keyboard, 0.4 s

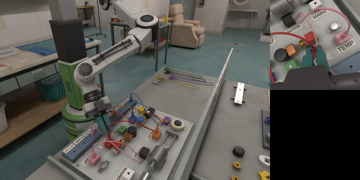R -108 454 473, 39 77 -50, -79 0 -61, 11. Base. Camera 535, 0 50 86, 100 1 0

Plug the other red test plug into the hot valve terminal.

> a1 f17 w1 x11
